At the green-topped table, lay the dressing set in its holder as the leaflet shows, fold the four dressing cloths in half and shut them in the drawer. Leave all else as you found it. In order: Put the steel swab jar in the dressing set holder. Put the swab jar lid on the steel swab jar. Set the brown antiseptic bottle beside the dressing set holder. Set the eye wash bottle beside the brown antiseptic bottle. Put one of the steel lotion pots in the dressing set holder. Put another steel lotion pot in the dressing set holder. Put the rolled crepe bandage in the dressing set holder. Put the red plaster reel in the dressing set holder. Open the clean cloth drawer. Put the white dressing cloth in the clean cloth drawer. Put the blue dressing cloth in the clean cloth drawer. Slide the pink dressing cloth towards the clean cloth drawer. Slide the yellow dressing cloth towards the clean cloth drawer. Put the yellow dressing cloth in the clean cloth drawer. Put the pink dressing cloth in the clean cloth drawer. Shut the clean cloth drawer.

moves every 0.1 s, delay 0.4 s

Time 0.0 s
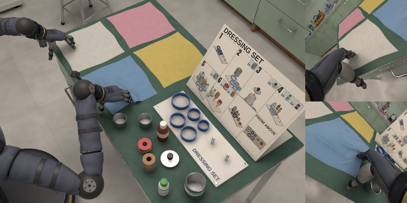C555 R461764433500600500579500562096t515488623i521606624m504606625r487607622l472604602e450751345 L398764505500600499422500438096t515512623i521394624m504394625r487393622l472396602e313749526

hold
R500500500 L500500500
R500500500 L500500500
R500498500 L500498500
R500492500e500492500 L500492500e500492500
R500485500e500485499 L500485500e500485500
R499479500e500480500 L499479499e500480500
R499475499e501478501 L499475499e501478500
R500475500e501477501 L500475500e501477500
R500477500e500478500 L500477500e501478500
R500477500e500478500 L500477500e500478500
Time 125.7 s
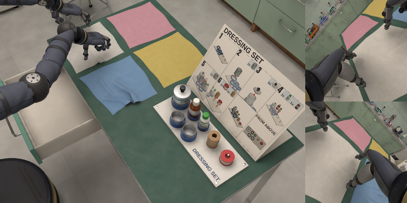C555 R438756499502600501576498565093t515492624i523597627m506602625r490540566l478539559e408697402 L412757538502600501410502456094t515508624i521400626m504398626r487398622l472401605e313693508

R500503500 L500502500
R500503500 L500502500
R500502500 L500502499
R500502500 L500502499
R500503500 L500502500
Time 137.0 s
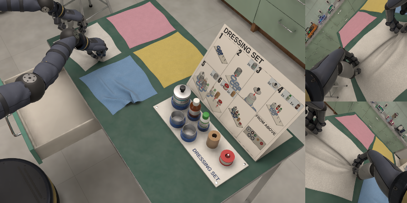C555 R438765499501600501576498565000t516543621i524558624m506559623r490543557l478542551e404701405 L412765538502600501410502456012t515465624i521437625m504439625r488443622l473441609e315698505

Ri497486495m500491496 Lm500505500l500505500
Rt502520490l500500499 Lt500493499m500506499l500505500
Rt503521489i498485494m500490496 Lt500491499m500506499r500501500
Lm500506500
Lt500491499
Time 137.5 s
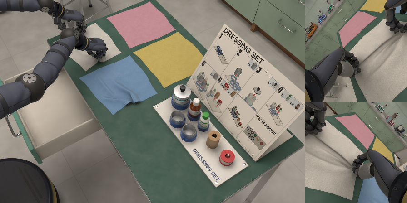C555 R438765499501600502576498565000t516544621i523558625m506557623r490543556l478542551e404701405 L412765538501600500410501456007t515463625i521436625m504445626r488451622l472448610e315698505

Rt502522489i497484494 Lt501485495i500505499m500503498r500496500l500496500
R500503500 Lt503471489i500513497m501508496r500498500l500498500
Lt504462482i499518494m501511494
Rt502523489 Lr500501500
Rm499490496
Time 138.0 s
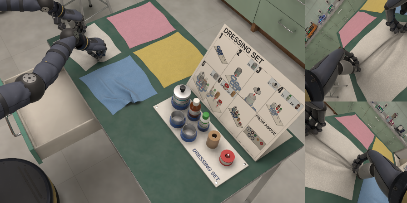C555 R438765499501600502576498565000t517544622i524557625m507557623r490543556l478542551e404701405 L412764538501600500410501456003t515461626i521437625m504450626r488453621l473451609e315698506

Li500515494r500501500l500501500
Rm499490495
Ri497483493
Rm498489494
Rt502524488i496484494m498489495
hold
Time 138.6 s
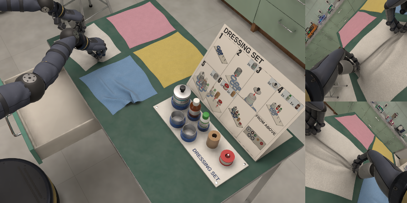C555 R438765499501600502576498565000t517544622i524557625m507556624r490543556l478542551e404700405 L412765538501600501410501456000t516455625i521441625m502451625r487452621l473450610e315698505

Lm503510495
Ri497484494
hold
R501502499 L500502501
R501500499i497484493m500489494 L500500501
R501496499t503525487 L500496501
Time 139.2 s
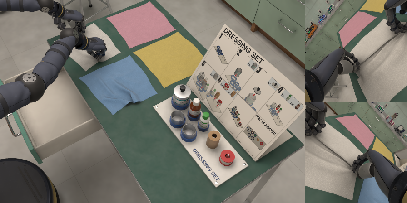C555 R438765499501600502576498565000t515544622i523556625m505556624r490543556l478542551e404700405 L412765538501600501410502456000t516455625i522441625m502451625r488452621l473450610e315698505

R501491499 L500491500
R501487499 L500487500
R500486499 L500486500e498490503
R500486499 L500486501
R501487500 L500487501
R501487500 L500487500
